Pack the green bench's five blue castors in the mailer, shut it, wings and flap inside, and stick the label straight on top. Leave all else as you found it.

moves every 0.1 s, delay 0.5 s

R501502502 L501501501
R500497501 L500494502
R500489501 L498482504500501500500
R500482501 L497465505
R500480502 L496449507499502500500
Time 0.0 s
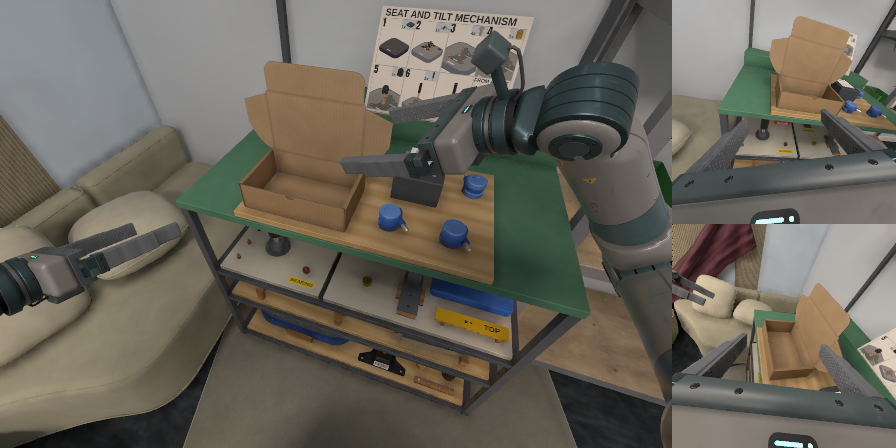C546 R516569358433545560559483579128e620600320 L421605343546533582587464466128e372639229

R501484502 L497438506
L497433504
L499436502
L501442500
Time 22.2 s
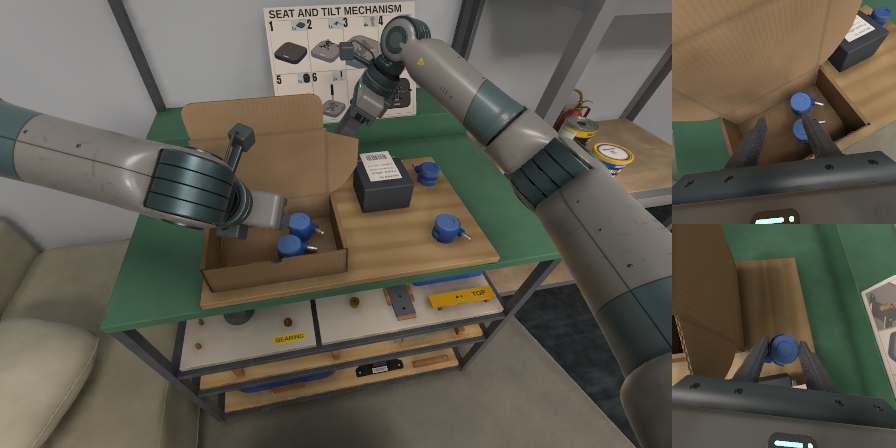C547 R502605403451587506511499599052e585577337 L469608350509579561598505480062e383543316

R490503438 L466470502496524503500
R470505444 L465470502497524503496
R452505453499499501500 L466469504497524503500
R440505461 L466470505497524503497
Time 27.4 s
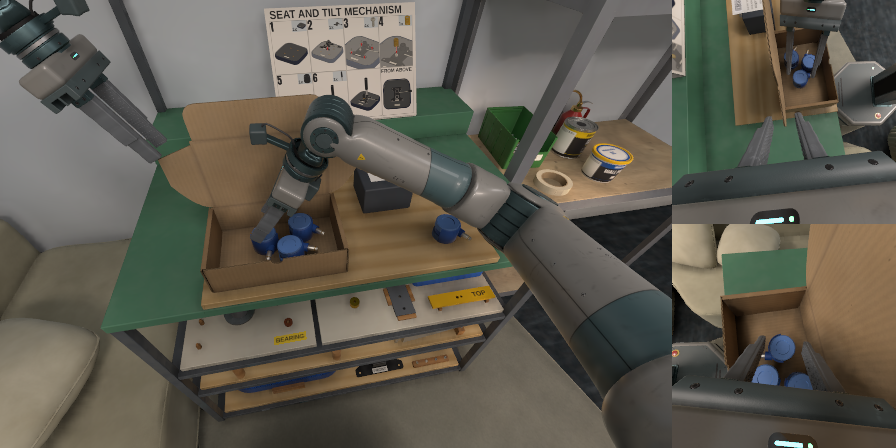C547 R466619356448585508515500599065e577595334 L425581364542590508518500402039e355538286

R554494504500525500500
R556496503500525500500
R557497503500525500500
R558499502500525500500
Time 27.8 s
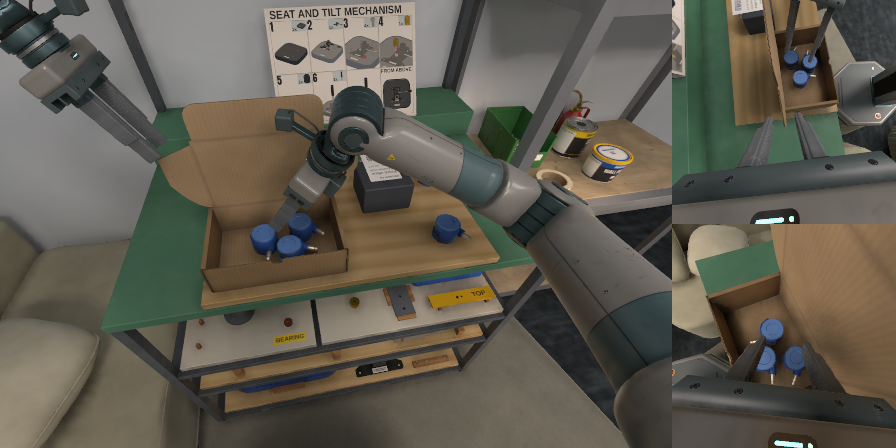C547 R478613359452585522540499592065e586593333 L425581364542590508518500402039e355538286

R558499502500525500500
R558500502500525500503
R558501501500525499500
R558501501500525499500e531492486
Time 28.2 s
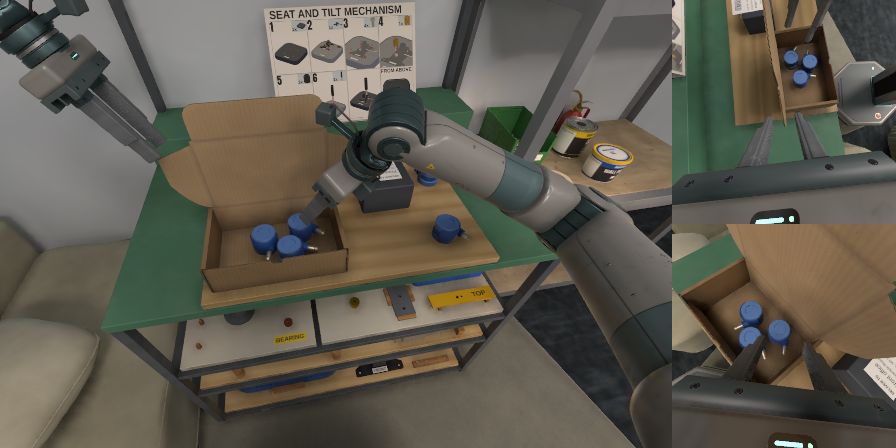C547 R496611360460585534564500577068e597592330 L425581364542590508518500402039e355538286

R558502501499525500500e534485485
R558502501500525500503e536477485
R558503501500525500500e536475484
R557504500500525500500e533471484
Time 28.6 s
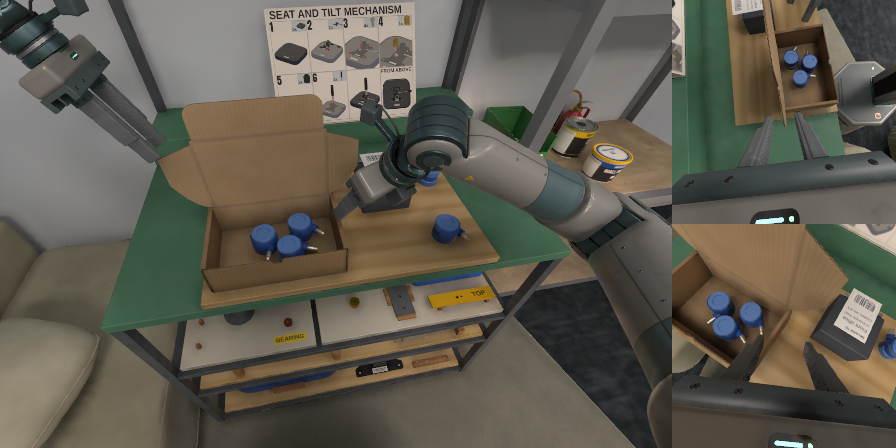C547 R514611361470585544583500556071e608592325 L425581364542590508518500402039e355538286

R556505500499525500500e530478483
R554506499499525500500e524485484
R551510499500525500500e521485485
R547513499500524500500e519487486
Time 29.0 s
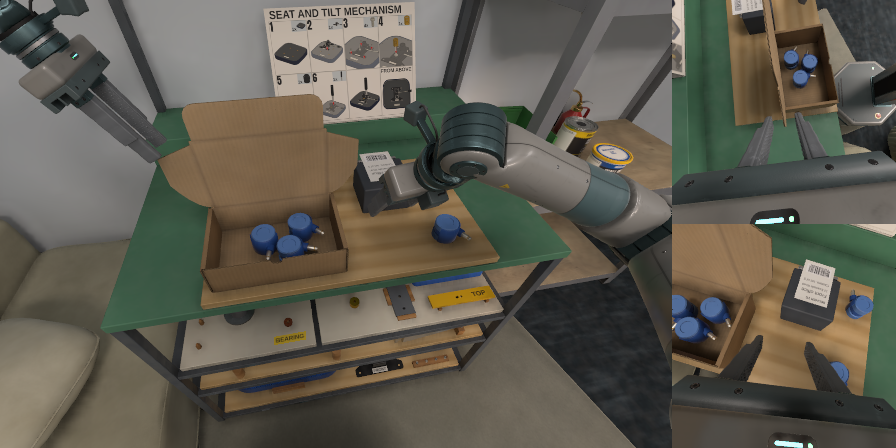C547 R532611362484585550595500531074e620589320 L425581364542591508518500402039e355538286

R538514499500521499500e513490491
R529514499500517500500e507492494
R517510499500511500500
hold
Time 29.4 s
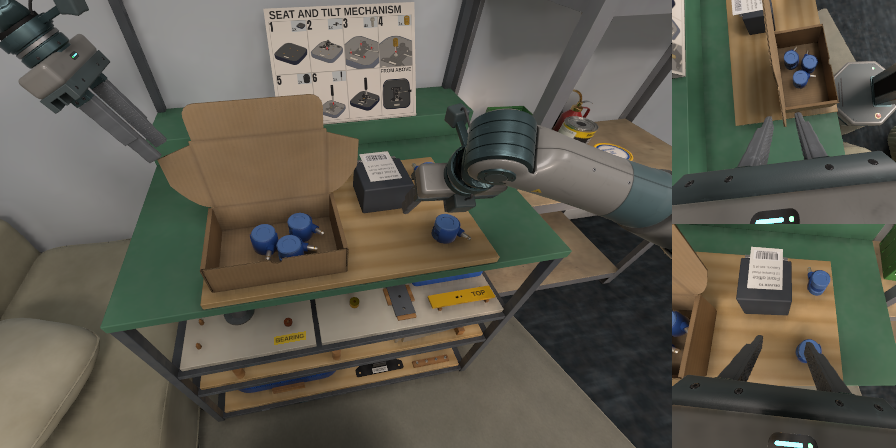C547 R550613362498585552600500504074e630582314 L425581365542591508518500402039e355538287

hold
hold
hold
hold
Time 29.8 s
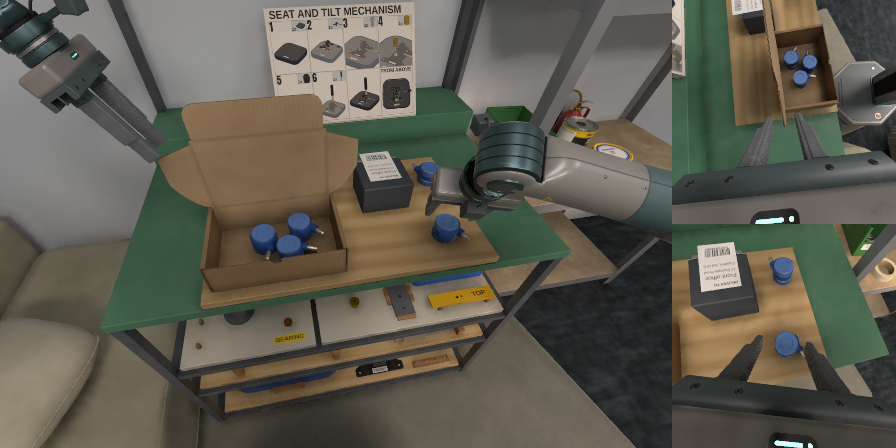C547 R562617362510585551598500481074e636579310 L425581365542591508518500402039e355538287

hold
R499501499
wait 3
R501510503
R501519508
R501526511
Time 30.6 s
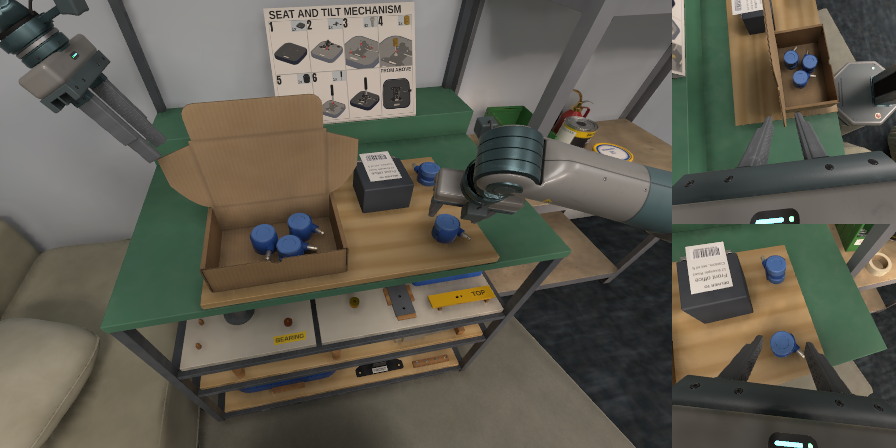C547 R563618362511585551597500478074e636579309 L425581365542591508518500402039e355538287

R501527511
R501520508
R501512505
hold
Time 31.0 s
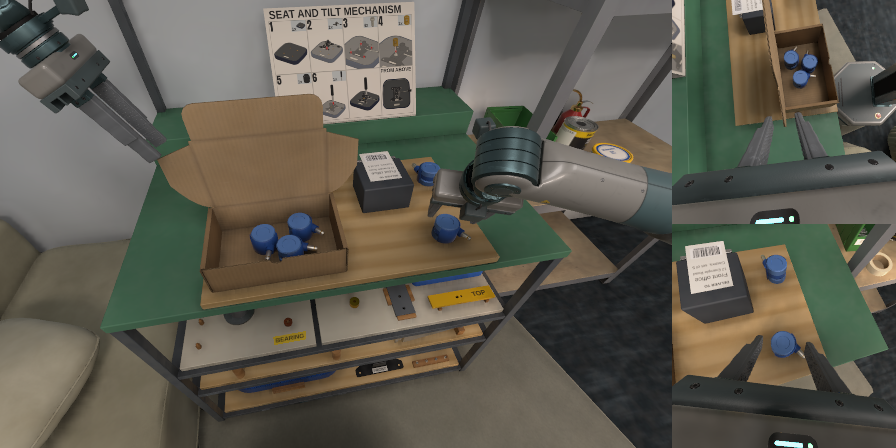C547 R563619363512585551597500478074e636579309 L425581365542591508518500402039e355538287

hold
hold
R501501499500500500466
hold
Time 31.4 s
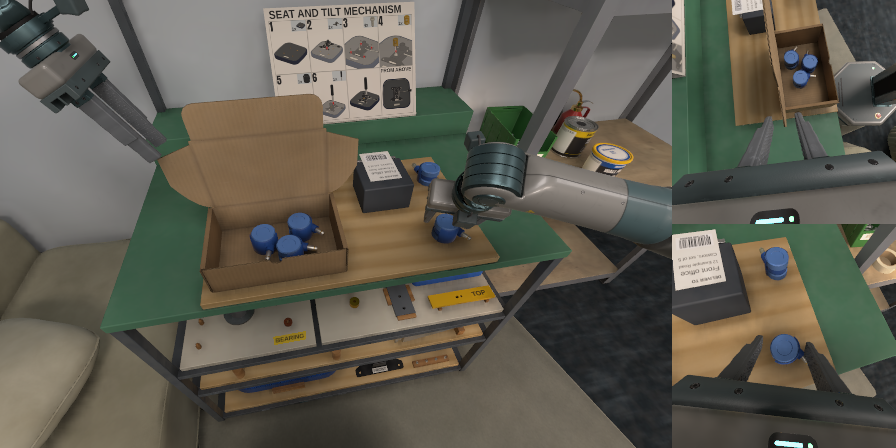C547 R563627366512585551597500478074e636583308 L425581365542591508518500402039e355538286

hold
hold
hold
hold
R499490499500499500500
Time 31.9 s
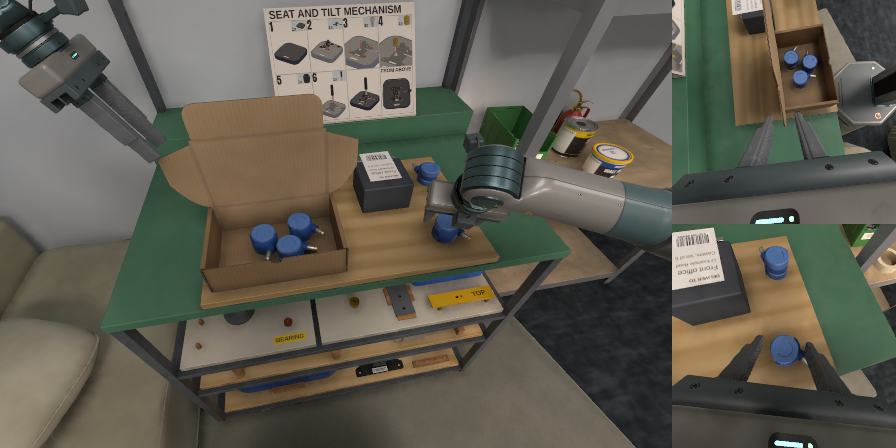C547 R563627367512585551597500478068e636584308 L425581365542591508518500402039e355538287

R496480499500497500500
R487472499500492500500
R476471497500487500500
R464472497500482500500e487483517
R455474497500479500500e483484520
R448476496500477500500e478484523
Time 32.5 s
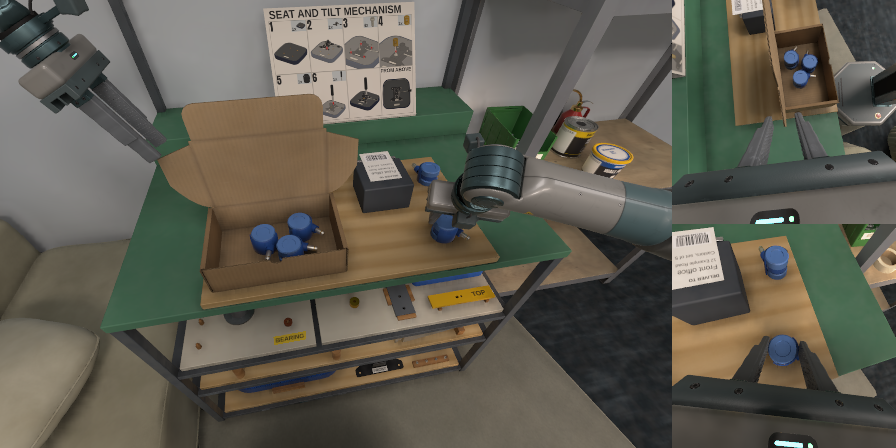C547 R563627366512585551598500478051e636583308 L425581365542591508518500402039e355538287

R444478495500476500500
R442480494500476500500
R441481494501476501500
R440483494501476501500
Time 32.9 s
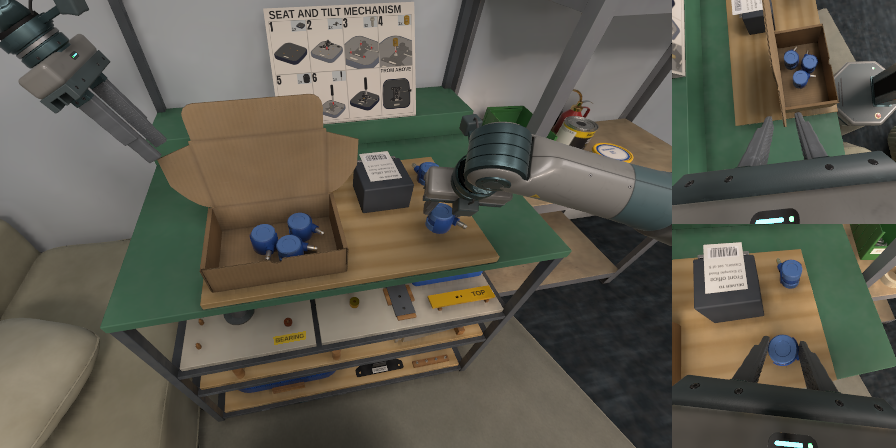C547 R557618366505585552599500490051e634579311 L425581365542591508518500402039e355538287

R439484493500475501500
R437487493500475501500
R437489492500476501500
R435491492501476501500e460493521
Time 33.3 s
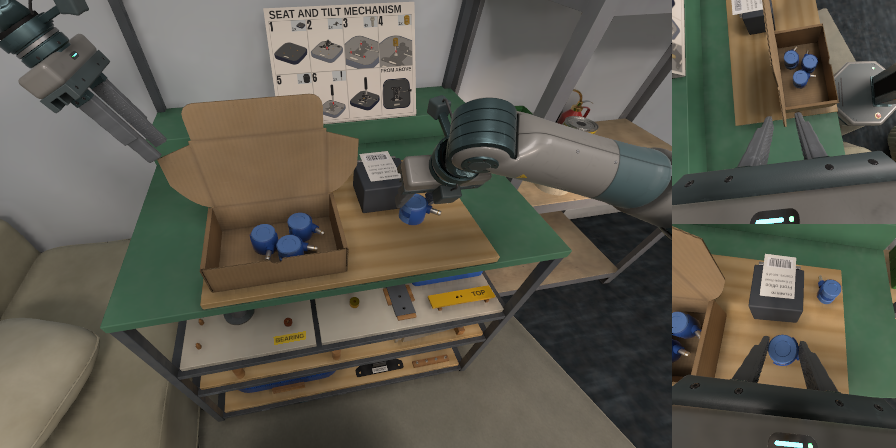C547 R540610365492585551599499516051e626575319 L425581365542591508518500402039e355538287

R434493491500476500500
R433497491500475500500
R432499490500475500500
R432501490501476501500
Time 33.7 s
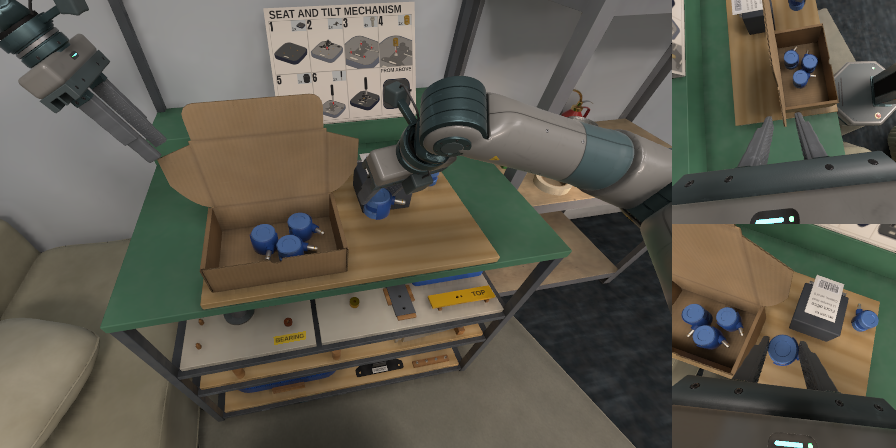C547 R520605363478585547591500542051e615573326 L425581364542591508518500402039e355538287

R432502490501476501500
R432503489500476501500
R432504489500476501500
R433504489500476501500
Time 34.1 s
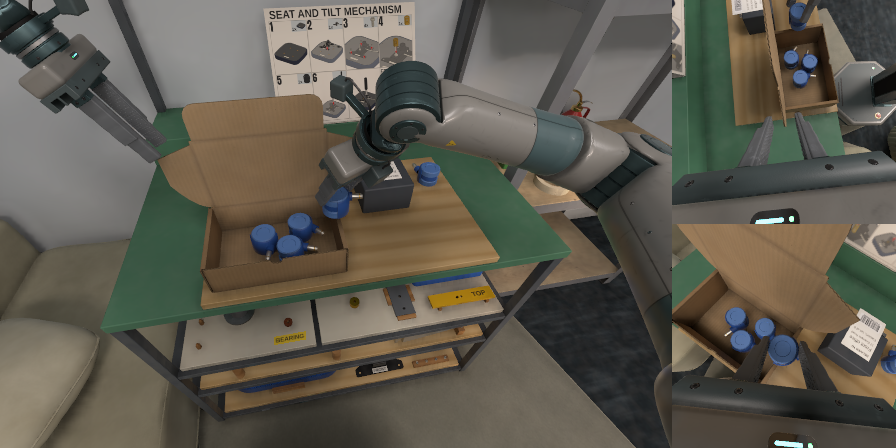C547 R499603361467586539576500565051e602572333 L425581364542591508518500402039e355538286

R435504489501477501500
R445503490501480501500
R457502492501484501500
R474501495
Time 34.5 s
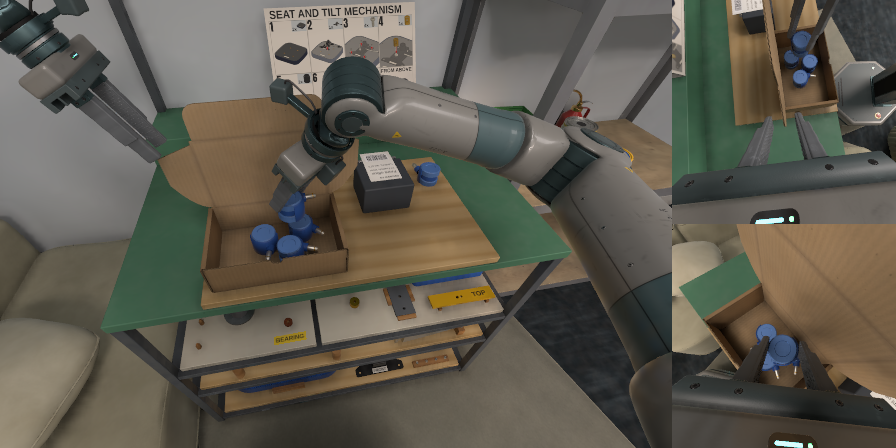C547 R476603358457586529556500583051e586572338 L425581364542591508518500402039e355538286

hold
hold
hold
hold
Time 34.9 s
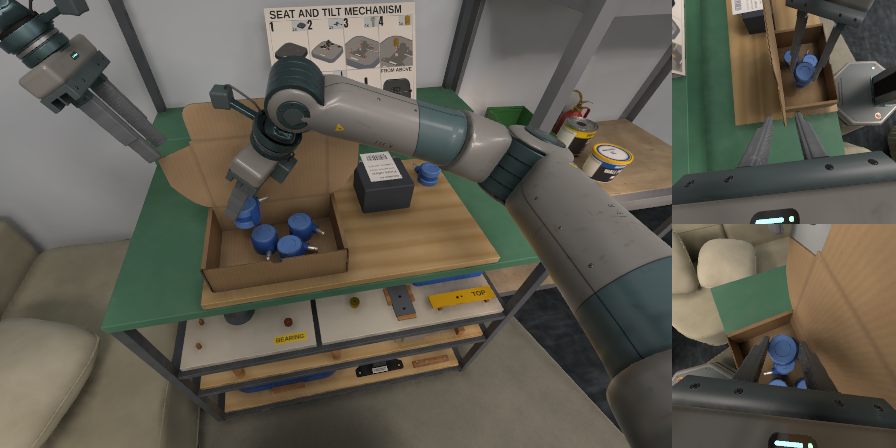C547 R455605355451586517533500595051e569573340 L425581364542591508518500402039e355538286

hold
R501513498
R501526498
R501541498500499500500
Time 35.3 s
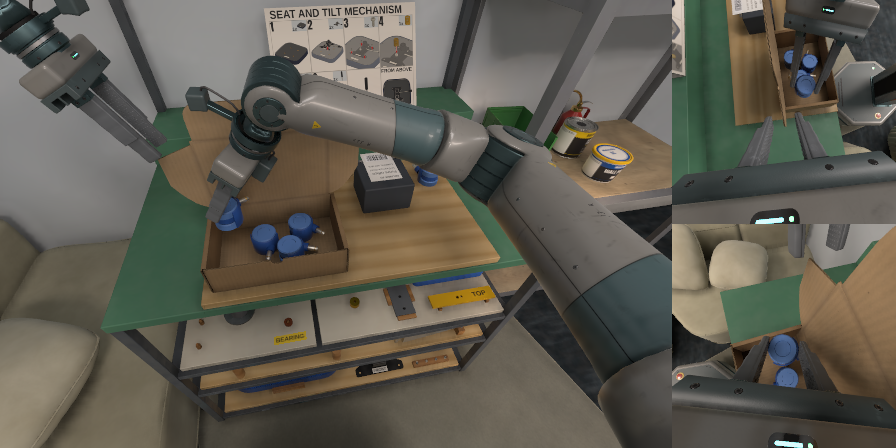C547 R448605354449585513525500597051e564573340 L425581364542591508518500402039e355538286

R501548498
R501546498
R501540499
R501527499
R501516499500500500513
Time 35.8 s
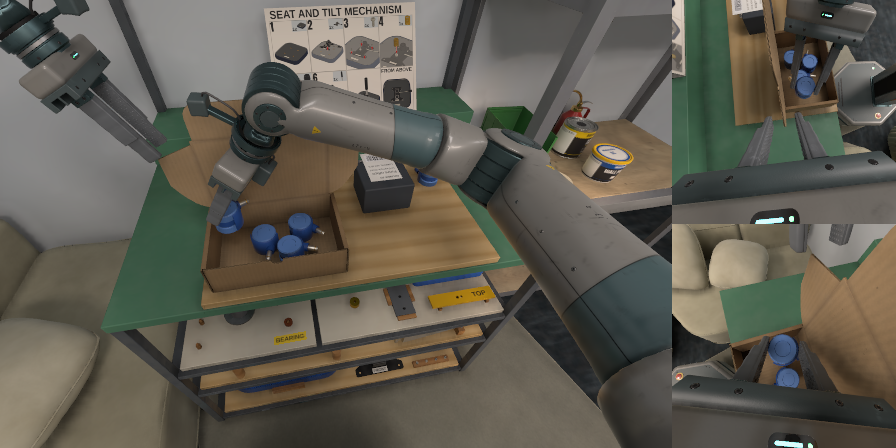C547 R448608354449585513525500597051e564575340 L425581364542591508518500402039e355538286

hold
R501503499
hold
hold
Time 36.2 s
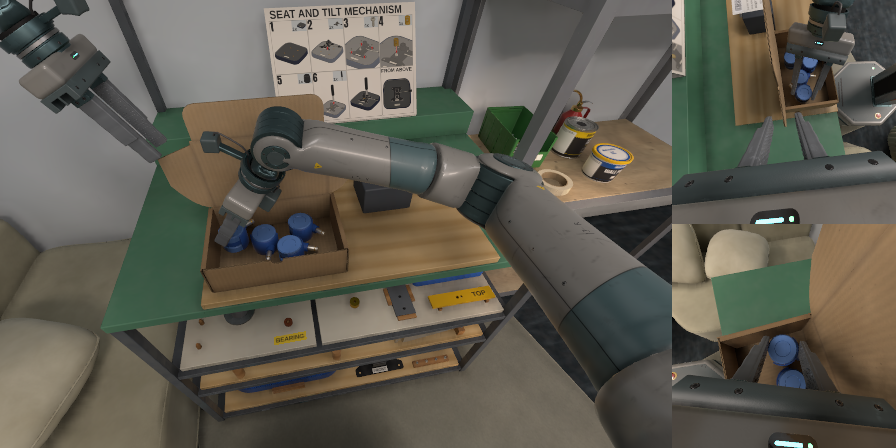C547 R448623353449585512524500597051e565584338 L425581364542591508518500402039e355538286

hold
hold
hold
R502500499
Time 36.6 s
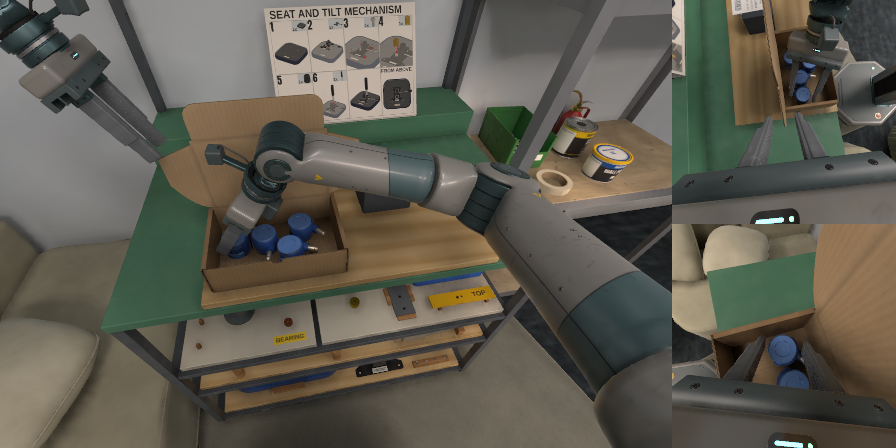C547 R448627353449585512524500597064e565587337 L425581364542591508518500402039e355538286

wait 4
R502489499500501500500
R504478500500502500500
R514472502500506500500
R527474505499511499500
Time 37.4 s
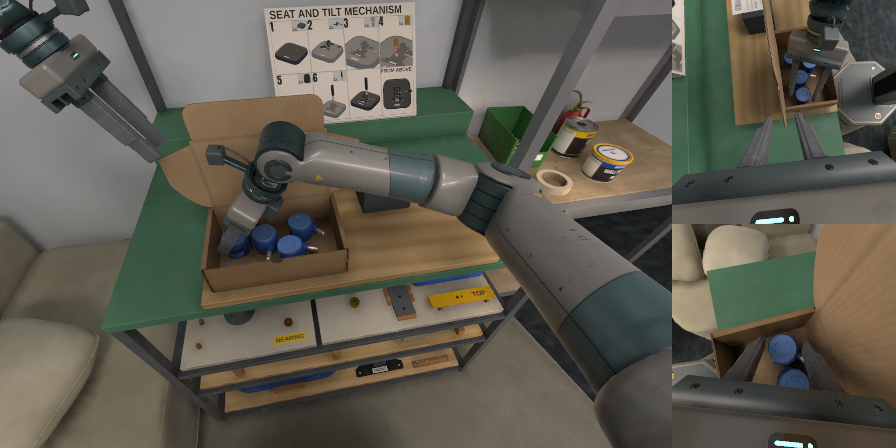C547 R448627353449585512524500597064e566587337 L425581364542591508518500402039e355538286

R543478508498517499500
R556481512498522499500e539483500
R565485514497524498500
R570488515497525498503
R572491516497525498500
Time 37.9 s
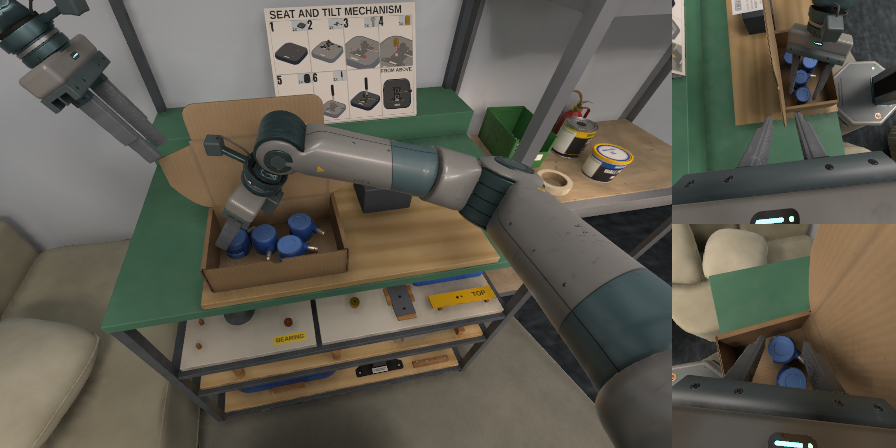C547 R450621354449585514526500597064e566584338 L425581364542591508518500402039e355538286

R574493517498525498500
R574494518498525498500
R575495520498525498500
R574495522497525498500
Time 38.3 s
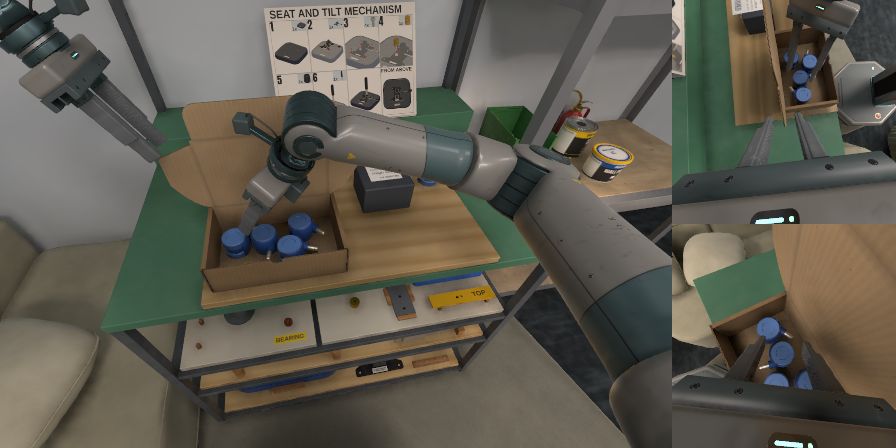C547 R465614357454586522546502589064e578579338 L425581364542590508518500402039e355538286

R573496525497524498503
R571497529498524498500
R570497532498523498503
R568497536498523498500e530489486
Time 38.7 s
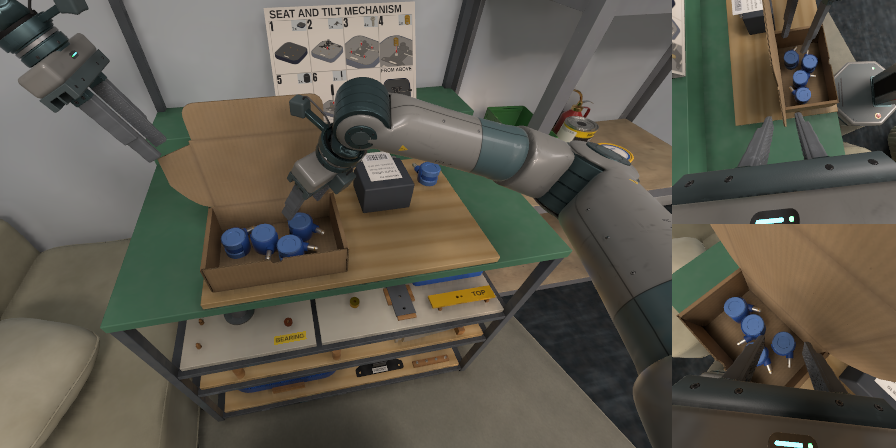C547 R488611363463588531569503572067e594577335 L425581364542590508518500402039e355538286

R567498540498523498500e524490488
R564499543499524499500e519491490
R561501546499524499500e513493493
R560503548499524498500e507492497
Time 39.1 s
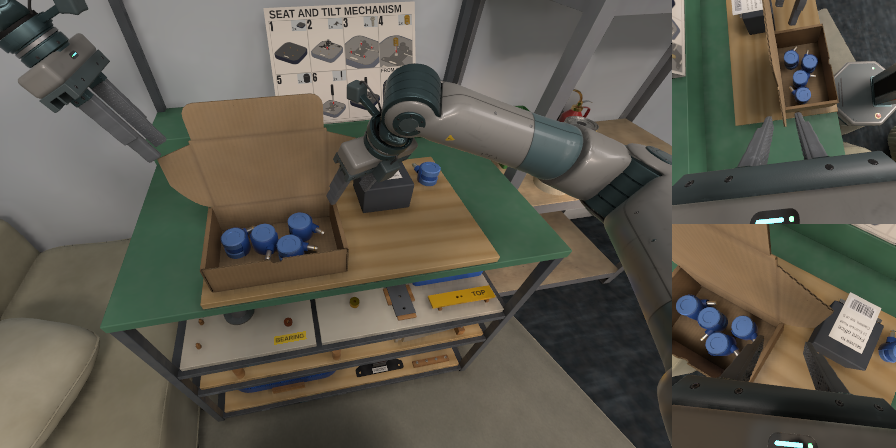C547 R511610371474589537586504551070e608575330 L425581364542590508518500402039e355538286

R558507549499524498500
R556513549499525498500
R552519547499524498500
R543522540499521498500
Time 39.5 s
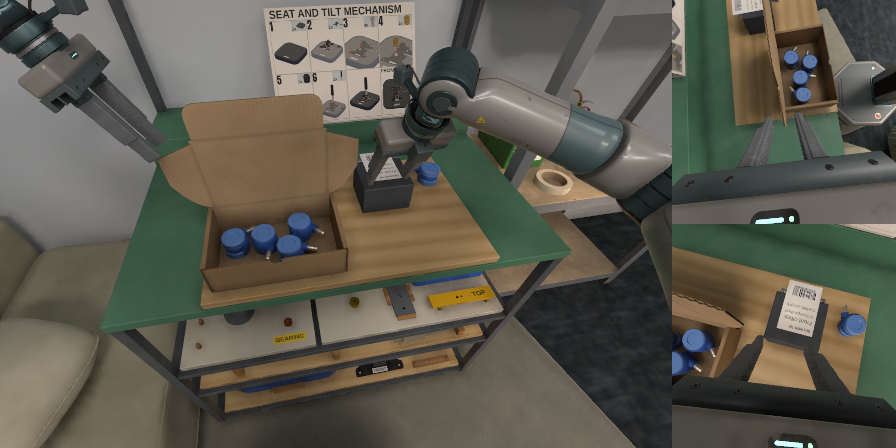C547 R533609384486591540596503527072e618572325 L425581364542591508518500402039e355538286

R532522530500517498500
R519515518
R509509508
hold
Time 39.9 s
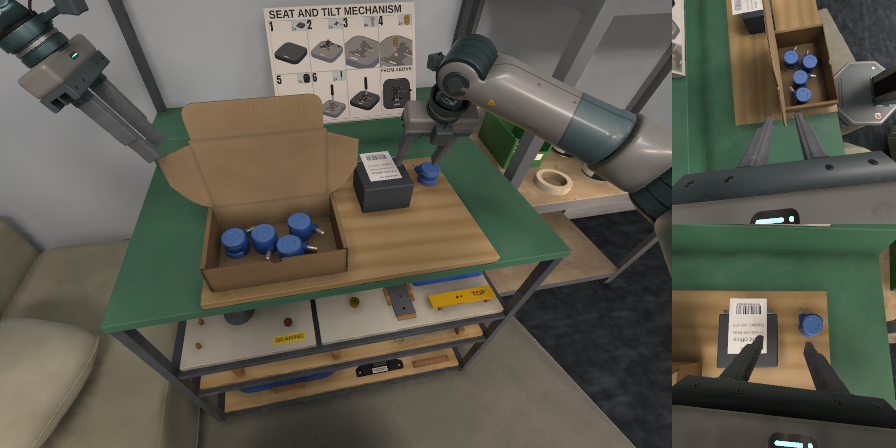C547 R551611400498591540600502500072e620571324 L425581364542591508519500402039e355538286

R501502500500501500500
hold
hold
R500500499
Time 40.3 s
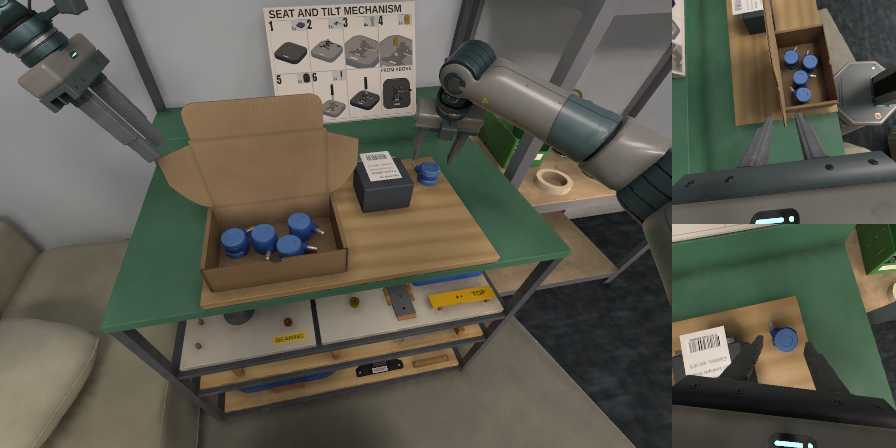C547 R563617411508592538598500480072e617572325 L425581364542591508518500402039e355538286

hold
hold
R500500499
hold
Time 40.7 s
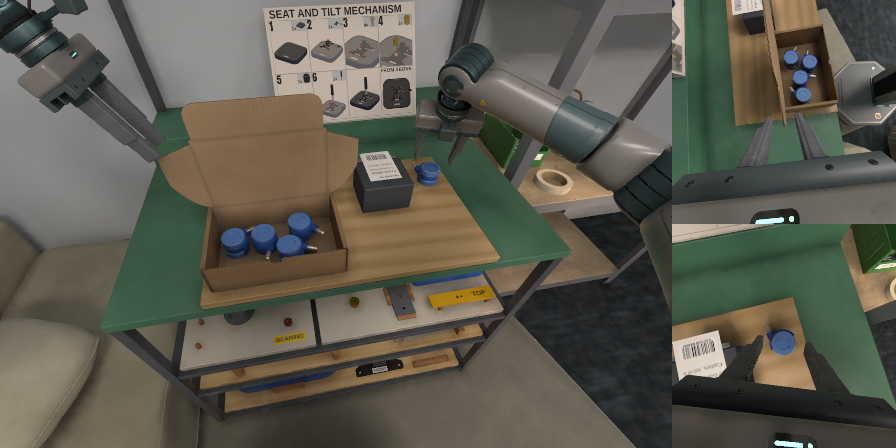C547 R564618412509592539598500478072e616573326 L425581364542591508518500402039e355538286

hold
R500510502
R501519506
R502526508
R503526509
R502520506
R501512503
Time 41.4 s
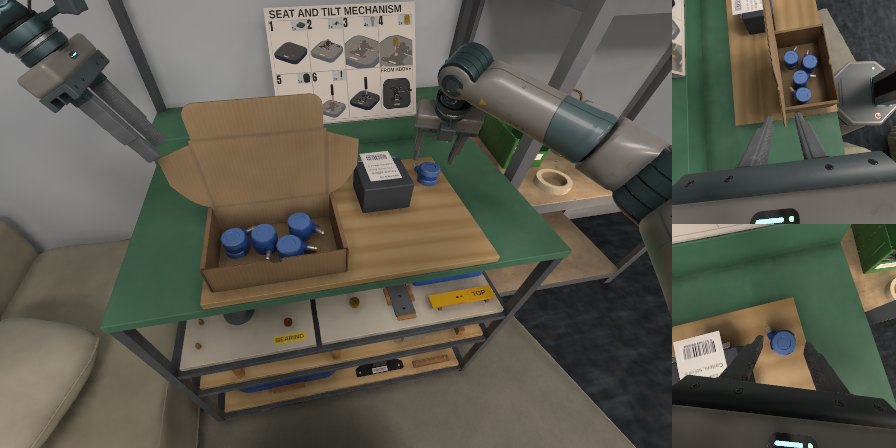C547 R564618412509592538598500478072e616573326 L425581364542591508518500402039e355538286

R501505501
hold
hold
R500501499500500500468
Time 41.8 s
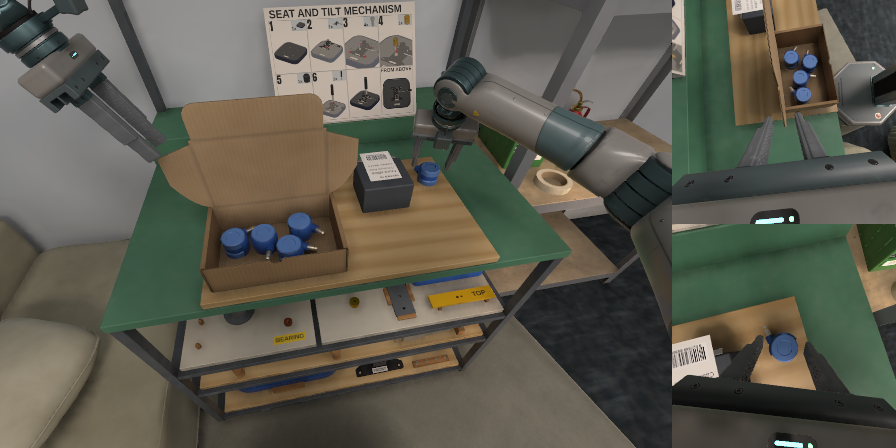C547 R564625415509592538598500478072e615576326 L425581364542591508518500402039e355538286

hold
hold
hold
hold
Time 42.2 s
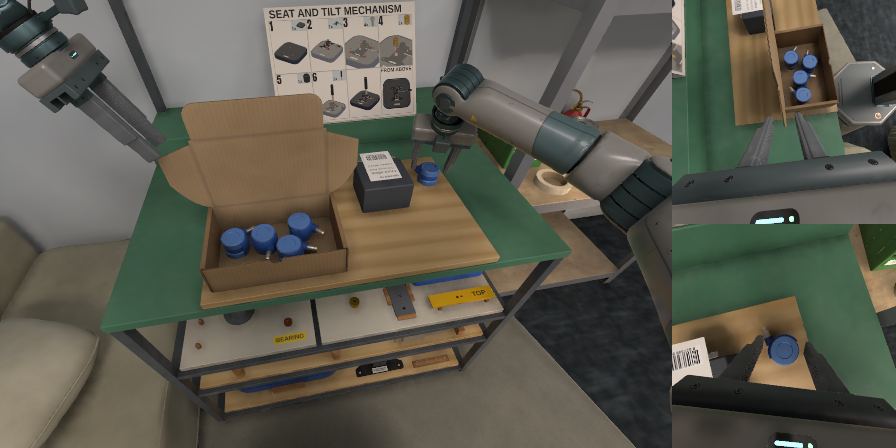C547 R564627416509592538598500478072e614577326 L425581364542591508518500402039e355538286

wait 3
R501501499
hold
hold
R500490498
R499478495500499500500
R494464485501497500500
R488457474500494499500
R482455463500492499500
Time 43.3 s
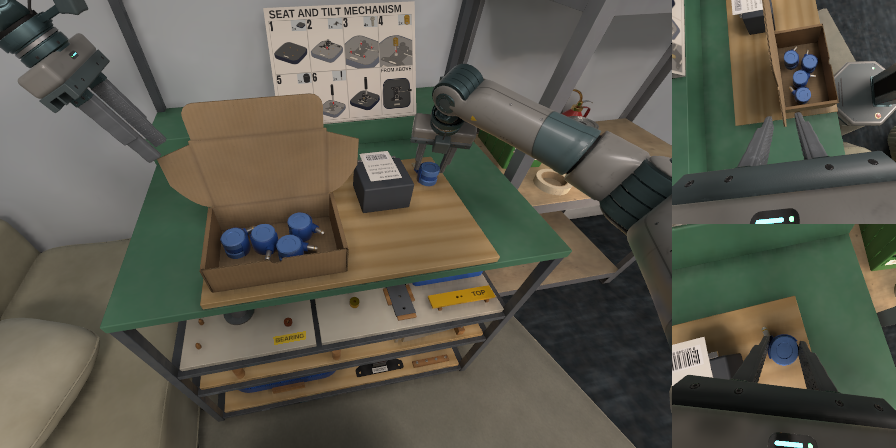C547 R564627416509592538598500478051e614577326 L425581364542591508518500402039e355538286

R477456457499491499500
R472462452499491499500
R466468449499491499500
R461477447499490499500
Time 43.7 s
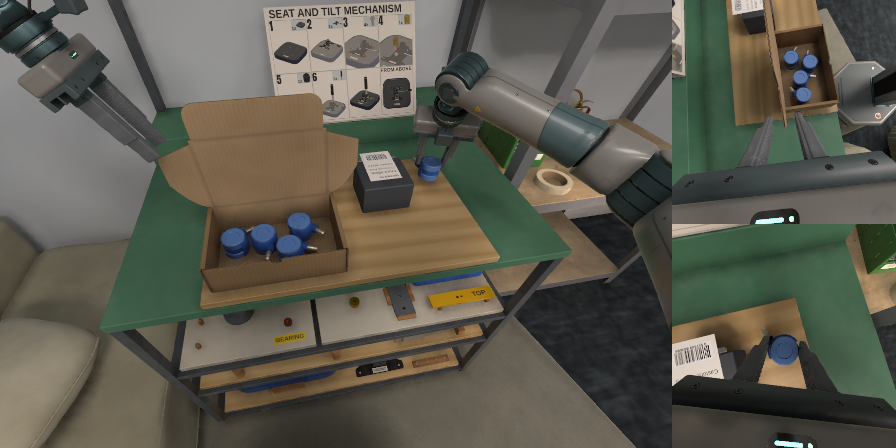C547 R563620413508592539598500480051e615575326 L425581364542591508518500402039e355538286

R457484446499490500500e492489506
R453491448498490500500e487483509
R450496449498491500500e481482512
R447499452498491500500e476484514
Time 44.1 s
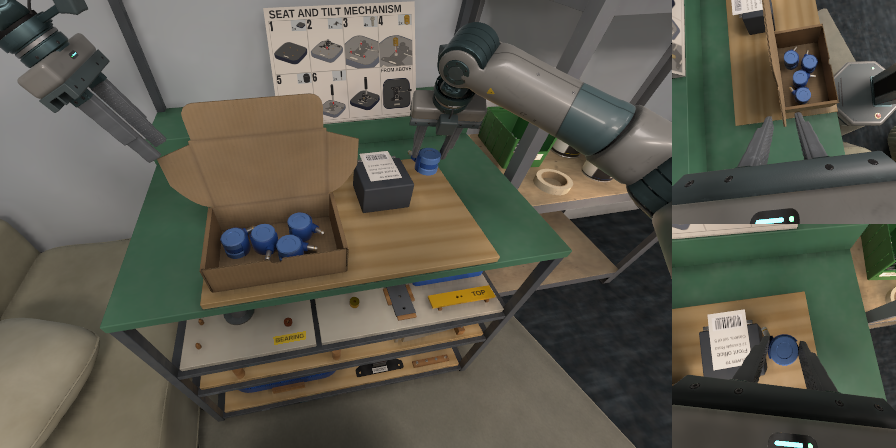C547 R555607400505592540599499489051e618569325 L425581364542591508518500402039e355538286

R445501454499491500500e471479516
R442502458499491500500e465481517
R441504460499491500500e460486518
R439503464499491501500
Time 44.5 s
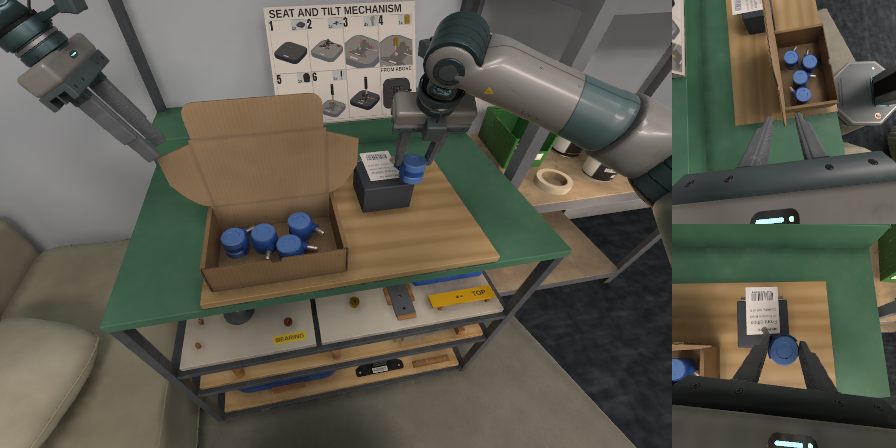C547 R541601384502592540600498500051e617565326 L425581364542591508518500402039e355538286

R438504466500491501500
R436504469500491501500e450483516
R436504471500491501500e446481514
R436504472500491501500e445485512
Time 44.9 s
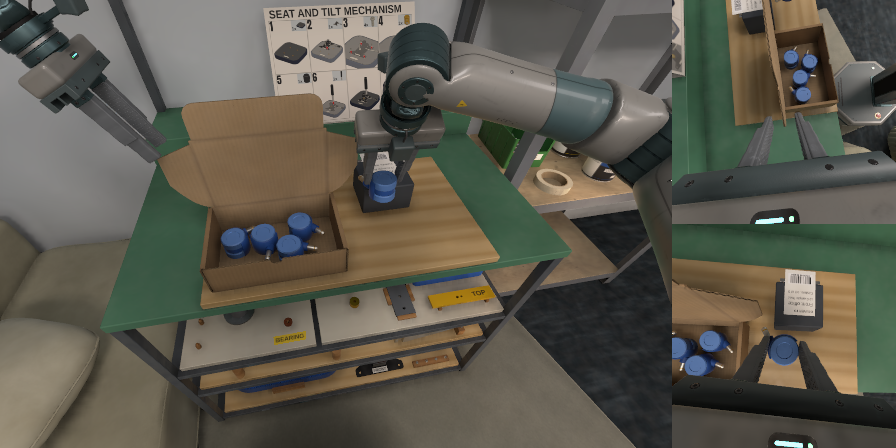C547 R523601370498592539599498510051e608559331 L425581364542591508518500402039e355538286

R435504473500491501500e440494510
R435504474501491501500e441498508
R435504474501492501500e438499505
R435505474501492501500e438500502
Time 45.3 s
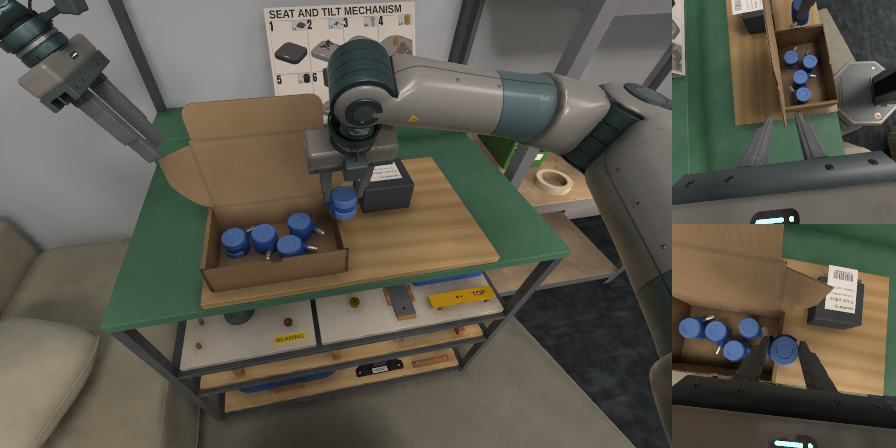C547 R503603359494592538598498520051e593557337 L425581364542591508518500402039e355538286

R437504474500492502500e441499499
R446503478500493502500
R459502482500494501500
R475502488
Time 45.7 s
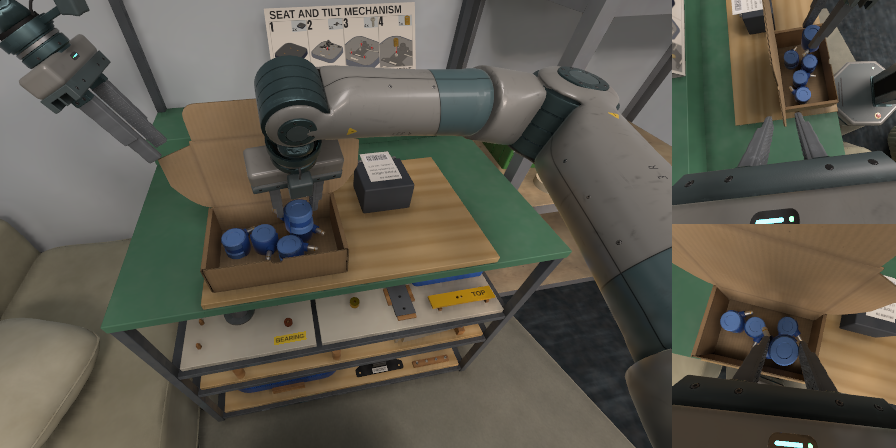C547 R482604351490592537596499529051e574554341 L425581364542591508518500402039e355538286

hold
hold
hold
hold
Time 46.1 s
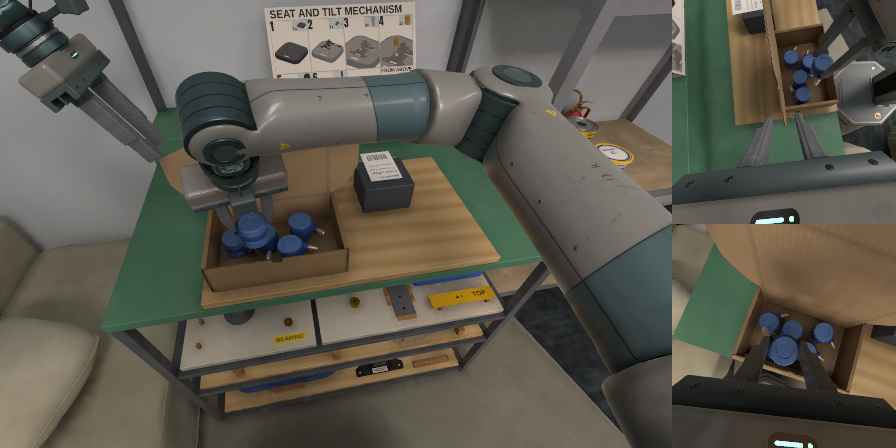C547 R462605343486592536593499537051e555553341 L425581364542590508518500402039e356538286

hold
hold
hold
hold
hold
